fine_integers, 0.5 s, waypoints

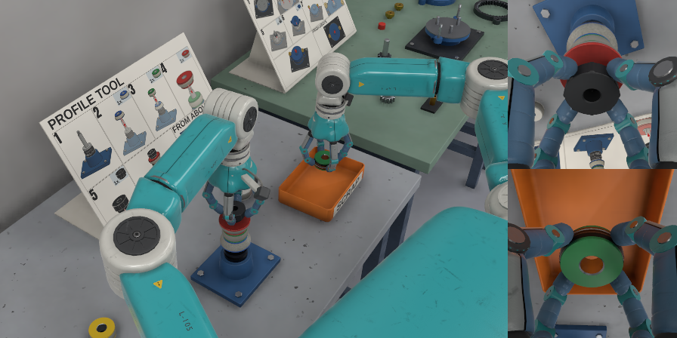R 495 -373 87, 0 0 -100, -85 53 0, 43, tips 0 -28 122, 27 0 122, 0 28 122, -29 0 122. L 459 -69 168, 0 0 -100, -57 82 0, 35, tips 0 24 122, 24 0 122, 0 -24 122, -24 0 122. Base. Camera -130 463 950, 54 -53 -65, -70 -71 0
49522,-37335,8726,-15248,27453,-49,4285,0,-2810,12195,2742,0,12223,0,2815,12234,-2897,0,12222,45934,-6887,16779,9452,-29926,21,3467,0,2385,12203,2437,0,12217,0,-2422,12198,-2365,0,12209,0,0,0

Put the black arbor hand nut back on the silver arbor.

49535,-37342,8806,-15247,27451,-48,2794,0,-1637,11805,1143,-500,11623,0,1201,11630,-1196,-500,11523,45863,-6921,16968,18511,-25325,16,4256,0,2773,12219,2832,0,12227,0,-2830,12210,-2775,0,12224,2,0,-4
